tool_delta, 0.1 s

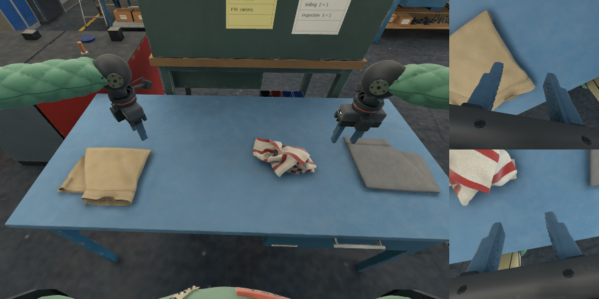R 378 488 447, 0 100 -1, 100 0 -4, 50. L -282 489 482, 0 100 0, 68 -1 -74, 50. Base. Head 0 50. Camera 1521, 0 77 64, 100 0 0

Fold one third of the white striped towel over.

R501500500 L500500500500500500500 B497458499
